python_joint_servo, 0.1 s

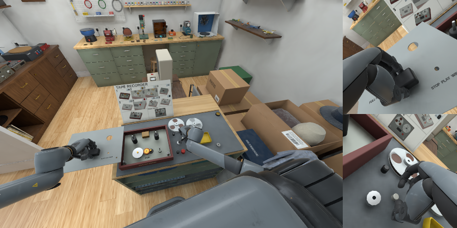R joints -4 39 -36 101 -1 -47 53, 491 -247 27, 0 0 -100, 100 -5 0, 14, tips 17 25 108, 26 67 109, 6 43 74, -13 40 66. L joints 58 88 -104 118 10 -28 91, 505 295 154, -1 0 -100, -99 14 1, 29, tips 16 -24 123, 25 -69 125, 6 -69 125, -15 -69 121. Torso joints 832. Base. Head -19 49. Camera 125 -26 754, 62 -22 -75, -33 -94 0
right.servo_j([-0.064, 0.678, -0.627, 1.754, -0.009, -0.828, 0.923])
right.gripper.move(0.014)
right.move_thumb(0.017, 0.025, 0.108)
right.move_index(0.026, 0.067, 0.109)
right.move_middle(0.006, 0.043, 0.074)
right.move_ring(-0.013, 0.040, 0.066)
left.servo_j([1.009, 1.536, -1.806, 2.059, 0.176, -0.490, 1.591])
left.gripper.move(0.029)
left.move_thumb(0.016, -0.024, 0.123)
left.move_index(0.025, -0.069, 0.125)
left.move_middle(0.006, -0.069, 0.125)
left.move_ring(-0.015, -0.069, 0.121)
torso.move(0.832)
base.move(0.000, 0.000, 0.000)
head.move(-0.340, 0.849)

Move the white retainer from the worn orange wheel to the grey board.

right.servo_j([-0.069, 0.702, -0.615, 1.808, 0.017, -0.865, 0.913])
right.gripper.move(0.013)
right.move_ring(-0.013, 0.041, 0.066)
left.servo_j([1.006, 1.541, -1.802, 2.065, 0.166, -0.494, 1.598])
left.gripper.move(0.014)
left.move_thumb(0.024, -0.074, 0.097)
left.move_index(0.023, -0.036, 0.111)
left.move_middle(0.006, -0.052, 0.117)
left.move_ring(-0.015, -0.061, 0.119)
